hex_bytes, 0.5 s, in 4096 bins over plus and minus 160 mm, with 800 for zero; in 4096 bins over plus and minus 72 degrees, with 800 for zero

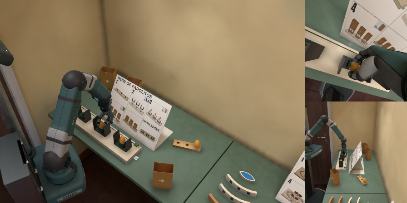R -274 1361 1169, -50 80 -33, 67 60 44, 32, tips 16 26 124, 24 71 125, 6 73 125. Base. Camera 1451, 2 70 71, 100 -2 0

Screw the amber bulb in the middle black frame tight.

7F980A80280774D70B9D980275882781587981180488081D800800800
